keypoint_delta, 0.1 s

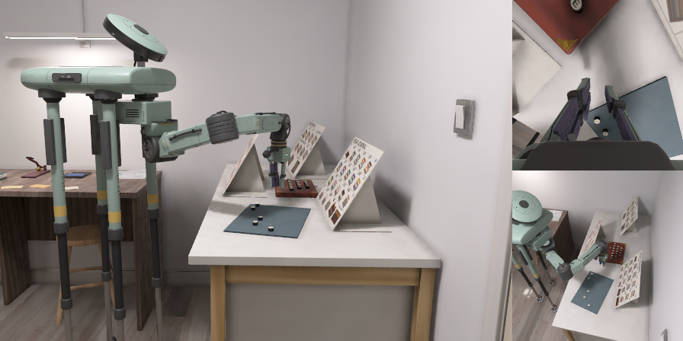R 93 382 1739, 1 100 1, 73 0 -69, 25. Base. Camera 462, 0 19 98, 100 -1 0

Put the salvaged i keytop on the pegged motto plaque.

R466510456504501503493501493
